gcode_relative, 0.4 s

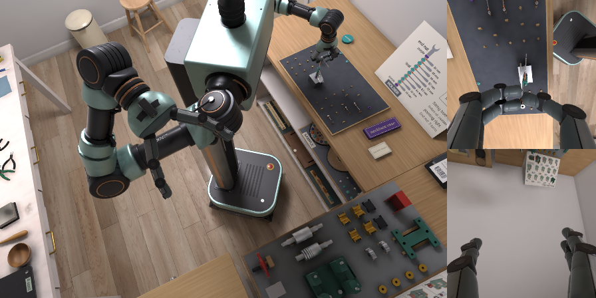R 102 -430 1647, 79 -46 -39, 52 85 5, 126, tips 0 -75 146, 12 74 147, -12 74 147. L 320 383 1018, 3 8 -100, -87 -49 -7, 0, tips 0 9 129, 12 -7 130, -12 -8 130. Base. Camera 262 -595 2130, -22 37 -90, 96 26 -12

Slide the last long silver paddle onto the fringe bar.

T2 G91 G1 X-0.2 Y0.4 Z-13.9
